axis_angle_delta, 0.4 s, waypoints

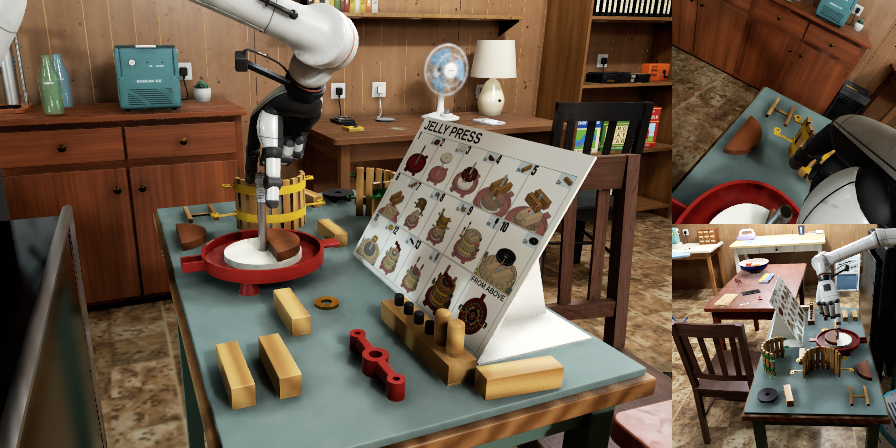R 548 -48 171, -20 3 -98, 11 99 1, 99, tips 21 -15 175, 21 148 176, 9 62 101, -14 57 88, -30 55 80. Base. Camera 225 -959 414, 44 84 -31, 89 -46 0

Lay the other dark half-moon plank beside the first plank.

position: -11.0 11.2 -4.2; rotation: 0.14 0.98 0.10 0.5; gripper: 9.9; thumb: 0.0 0.0 0.0; index: 0.1 0.0 0.0; middle: 0.0 0.0 0.4; ring: 0.0 0.0 0.5; little: 0.0 0.0 0.4
base: 0.0 0.0 0.0
